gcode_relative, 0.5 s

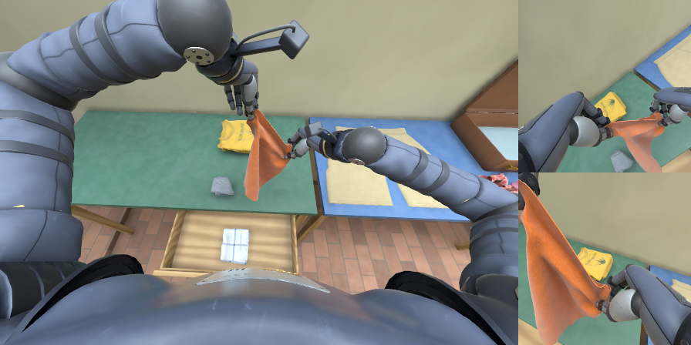R 446 -67 1110, -3 50 -86, 100 8 1, 0, tips 17 42 124, 21 56 126, 4 54 125, -13 49 122, -27 51 109. L 445 38 1263, -1 -9 -100, -100 9 0, 0, tips 15 -40 126, 22 -51 126, 4 -51 126, -13 -47 122, -27 -49 109. Base. Head 3 58. Camera 119 3 1526, 53 3 -85, 5 -100 0

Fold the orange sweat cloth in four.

T1 G91 G1 X0.0 Y0.0 Z0.0 A0.0 B0.0 C0.0 S0.4
T1 M100 (thumb) 0.0 0.5 -1.0
T1 M100 (middle) -0.2 -1.1 -0.7
